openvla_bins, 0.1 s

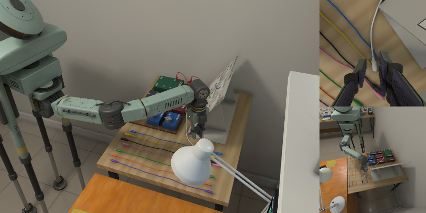R 170 127 1412, 3 80 60, 87 -33 38, 21. Base. Camera 1059, 0 -79 -61

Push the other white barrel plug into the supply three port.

133 139 131 129 121 124 44 128 128 128
